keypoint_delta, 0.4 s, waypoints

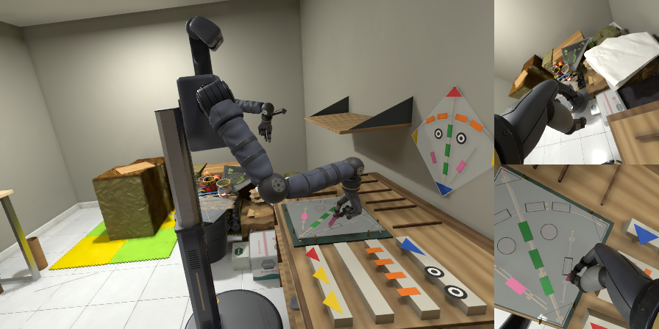R 303 493 876, -60 76 24, 78 63 -4, 0, tips 15 39 124, 17 51 125, 7 45 63, -10 42 56, -21 41 51. L 102 284 1527, 0 100 0, 19 0 -98, 33, tips 15 -23 125, 24 -71 126, 6 -71 125, -10 -40 66, -21 -39 59. Base. Camera 1427, -3 27 96, 99 11 0

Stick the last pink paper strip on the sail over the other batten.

R508522526495503481502507486t501506498i501494498m500500500r500500500l500500500 L500500500500500496498500504t500500500i500500500m500500500r500500500l500500500 B500500500
